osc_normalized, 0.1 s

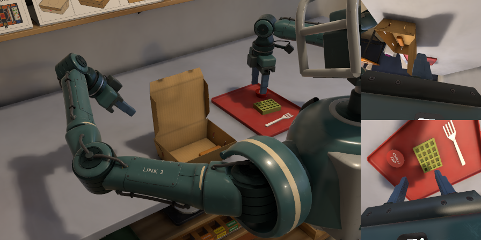R 555 -275 83, -1 0 -100, -94 34 1, 61. L 551 211 156, -10 -66 -75, 99 -14 -1, 0. Base. Camera -361 672 789, 69 -47 -55, -56 -83 0

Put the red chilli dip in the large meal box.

[0.083, -0.121, -0.008, -0.001, -0.001, -0.047, -0.16, 0.000, 0.000, 0.000, 0.000, 0.000, 0.000, 1.00, 0.000, 0.000, 0.000]
